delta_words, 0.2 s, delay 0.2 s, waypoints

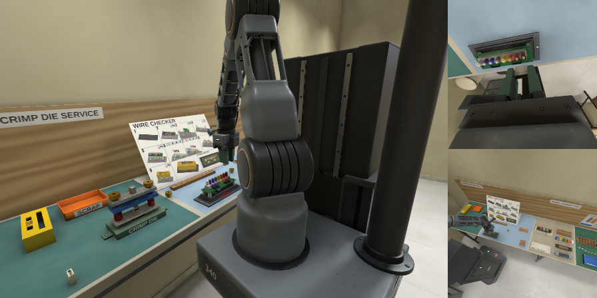R 4 240 744, 0 100 1, 66 -1 75, 21. Base. Camera 366, -1 26 97, 100 3 0

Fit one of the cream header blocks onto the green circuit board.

R right 3 down 8 near 27 ccw 1 close 6 B501500499
